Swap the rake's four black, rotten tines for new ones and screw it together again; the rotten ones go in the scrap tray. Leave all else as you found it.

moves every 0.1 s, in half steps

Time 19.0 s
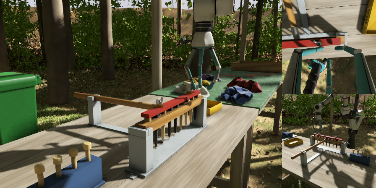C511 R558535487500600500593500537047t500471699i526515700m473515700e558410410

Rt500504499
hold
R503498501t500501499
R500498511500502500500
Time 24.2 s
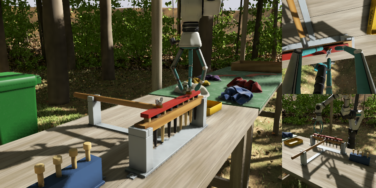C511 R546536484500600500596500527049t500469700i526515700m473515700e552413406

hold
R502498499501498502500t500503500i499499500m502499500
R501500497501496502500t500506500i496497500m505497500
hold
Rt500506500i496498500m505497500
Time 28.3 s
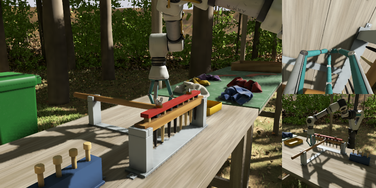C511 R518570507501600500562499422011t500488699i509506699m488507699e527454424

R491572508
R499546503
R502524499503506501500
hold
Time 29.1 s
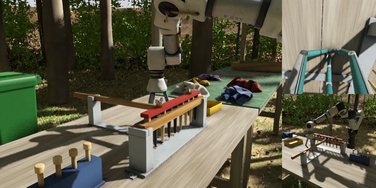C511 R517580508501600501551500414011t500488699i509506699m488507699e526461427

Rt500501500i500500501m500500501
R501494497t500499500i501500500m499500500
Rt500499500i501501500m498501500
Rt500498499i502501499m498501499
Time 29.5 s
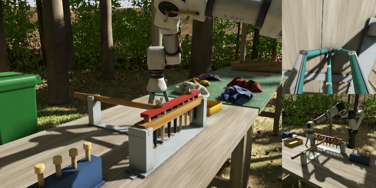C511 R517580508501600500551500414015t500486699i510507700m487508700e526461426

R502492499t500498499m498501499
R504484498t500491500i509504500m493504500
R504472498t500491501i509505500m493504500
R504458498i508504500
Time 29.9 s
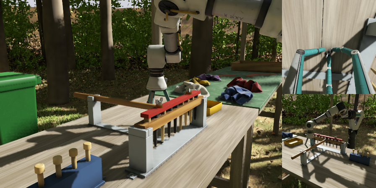C511 R517578508501600501551500414033t500477699i519511699m480512699e526460426

R504448498
R502456499
hold
hold
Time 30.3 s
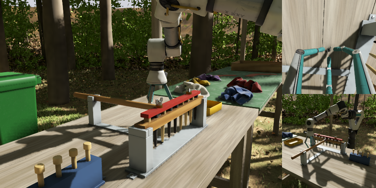C511 R517572508501600501551500414036t500476700i521512699m479512699e526457424

hold
hold
R504496498
R503492497t500503500i498499500m502499500
R503474486500506500500t500505500i496498500m504498500
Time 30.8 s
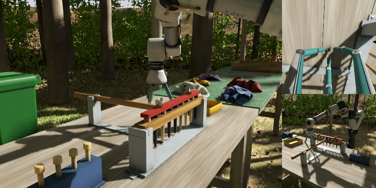C511 R517572508501600501551500414033t500478700i520512699m480512699e526457424

R501450473500510500500
R501418452500518500500t500503499i497498499m503498499
R501394432500524500500t500512496i486491495m514491495
R502376419500530500500t500503499i497498499m503498499
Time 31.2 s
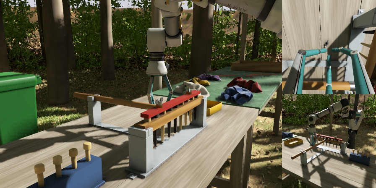C511 R516560501501600501543500410011t500488697i510506697m490506697e526451416

R500372410500532500500t500507498i491495497m509495497
R501384412498530501500t500493502i507504503m493504503
R499402413498526501500t500494502
R500422404498526501500i507504503m493504503
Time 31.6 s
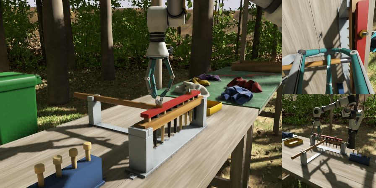C511 R516542488500600501528501404022t500482699i515509699m485508699e527443400

R498434390499526498500
R498440370499528498500
R498442361499530498500
R499444358500530500500
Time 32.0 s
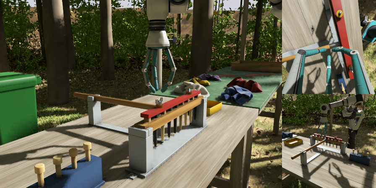C511 R515533468500600501513501401024t500481699i516509699m484509699e530440380

R499448363498530501500
R498462370498528501500
R497478379497524499500e533510401
R498496400497518499500
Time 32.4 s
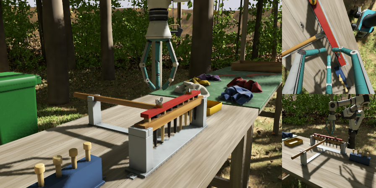C511 R514528448500600501498501400024t500481699i516509699m484509699e536440360

R499508424497514499500
R502510454
R502508475
R501504488500502500500
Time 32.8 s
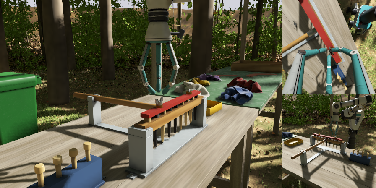C511 R514529441501600500493500400024t500481699i516509699m484509699e538442352

hold
hold
hold
R505508498501502502500
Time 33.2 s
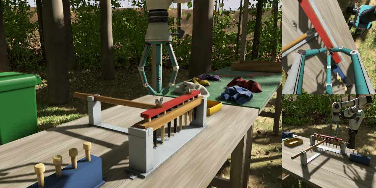C511 R514530440501600500493500400024t500481699i516509699m484509699e539442352

R507516497501504502500
R507526497
R503526497498500501500
R501522497498478501500
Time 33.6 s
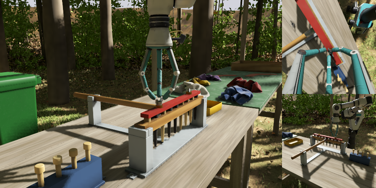C511 R514534440500600500492500400024t500481699i516509699m484509699e538444351

R499514498500452500500
R497506497501420502500e505476517
R494500496501396502500
R494498496500396500500
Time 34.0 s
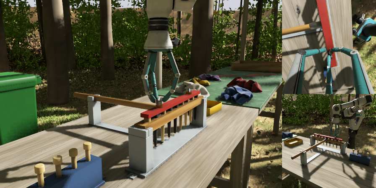C511 R513535440500600500533500406024t500481699i516509699m484509699e539441353

R497498497500406500500
R498498495500420500500
R498496495500428500500
R499496494500428500500m500503500e512472517
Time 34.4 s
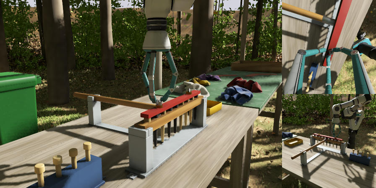C511 R513535439500600500567500426025t500481699i517511700m483506699e540437355

R499496494500424500500
R499496494501414502500i499497499m501505500
R500496491501402502500
R502498490500386500500m501505500
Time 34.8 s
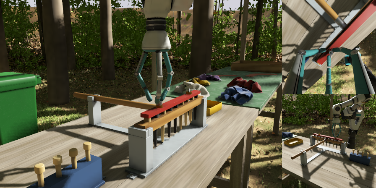C511 R512535439500600500592500461025t500481699i517510699m483508699e543432356

R501498488500374500500i499497500m501504501
R504498489500374500500
R504496489500384500500e527450536
R506496493500418500500e520464531
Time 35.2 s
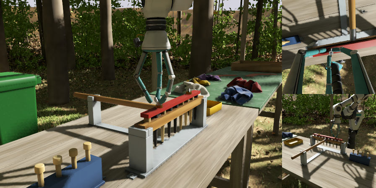C511 R512535437501600500595499532025t500481699i516509700m484510700e548425360

R505496496500452500500e510478522
R503498497m500503500
hold
hold
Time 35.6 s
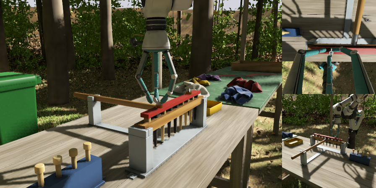C511 R512535437501600500589499545025t500481699i516509700m484511700e550422362

Rm500502500
Rt500497500i502501499m498503499
R502500499t500492500i508504499m492506499
R503502501t500489500i512507499m488508499
R513504501i509505500m488508500
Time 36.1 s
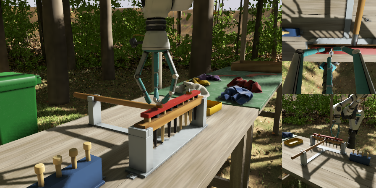C511 R512536437501600500589499545041t500474699i523513699m477515699e550422362

R524502500i503503500
R536500497i500501501m500499501
R541496495i499500501m503496501
R543496494
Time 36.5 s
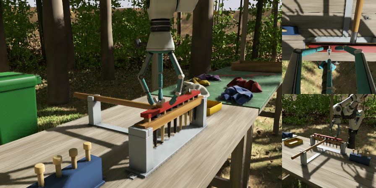C511 R516536437501600500589499545050t500470699i527516700m472517700e551420362

R545496498m502498500
R545496504
R547496512
R540498522500502500500
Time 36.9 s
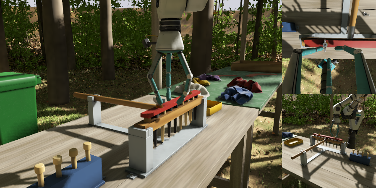C511 R522536437500600500589500545048t500470699i526515700m473515700e553418362

R531498532
R518498540
R503498542500502500500
R484498538t500504500
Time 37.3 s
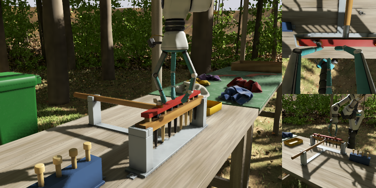C511 R526536442500600500590500544050t500467700i526515700m473515700e553417367

R472496530500504500500t500504500
R462496517t500504500
R457498501
R462498482501504502500t500498500
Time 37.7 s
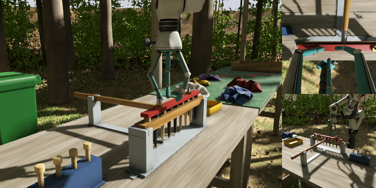C511 R521536446501600499590500543045t500474699i526515700m473515700e549419370

R470496465t500496500
R485496456t500494501
R499496452500502500500t500493501
R518496455500502500500t500493501
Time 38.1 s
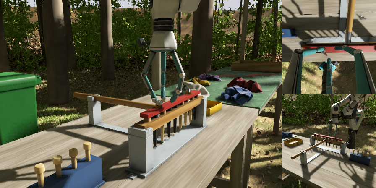C511 R518536441500600500591500542047t500471699i526515700m473515700e550420365

R533498461t500495501
R544498476500502500500
R547496493
R542498512t500503499
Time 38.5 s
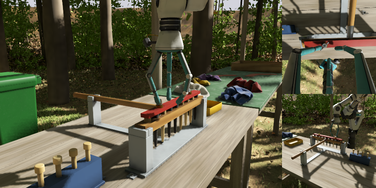C511 R523536437500600500591500540052t500464701i526515700m473515700e553419361

R534498527500502500500t500505499
R519498538t500507499
R505496541500502500500t500508499
R487496541500502500500t500508499
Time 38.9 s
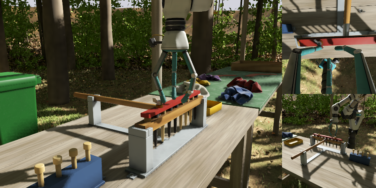C511 R526536441500600500592500540050t500466700i526515700m473515700e553417365

R473496534t500507499
R462496519502504499500t500505499
R458496503
R460496483t500498500
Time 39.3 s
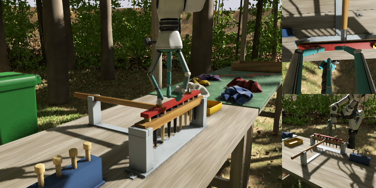C511 R522535445501600500592500539044t500476698i526515700m473515700e549419368

R469496468501502502500t500495501
R484496459t500493501
R499496452498502501500t500491502
R519498454500502500500t500492502
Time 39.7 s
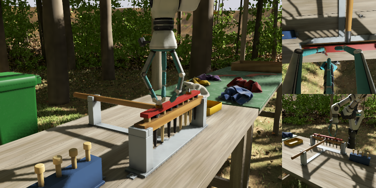C511 R518535441500600500593500538046t500473699i526515700m473515700e550421364

R533498461t500493501
R544498476500502500500
R547496493
R542496512498502501500t500503500
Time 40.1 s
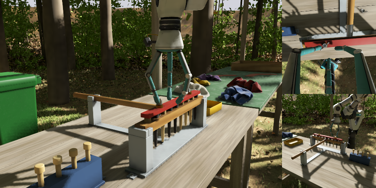C511 R522535437500600500593500537053t500463700i526515700m473515700e553419360

R533498525t500505500
R521498523500502500500t500507499
Rt500509499
Rt500509499
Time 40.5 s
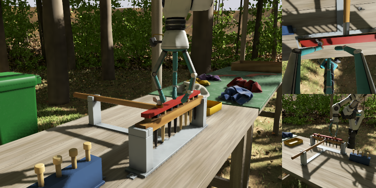C511 R526535440500600500593500536051t500466700i526515700m473515700e553418363

Rt500508499
hold
hold
hold
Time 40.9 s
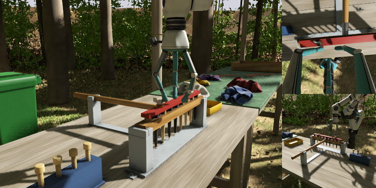C511 R526535440500600500593500536047t500472699i526515700m473515700e553418363

R501496513
R498496525500502500500t500501499
R486496532
R476498530t500499500
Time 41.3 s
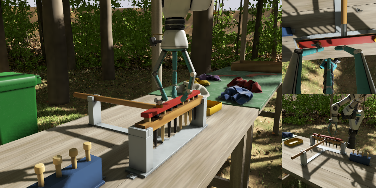C511 R526535443500600500594500535046t500473699i526515700m473515700e551418365

R464498518500502500500
R460498502t500497501
R462496484500504500500t500496501
R471496469t500495501
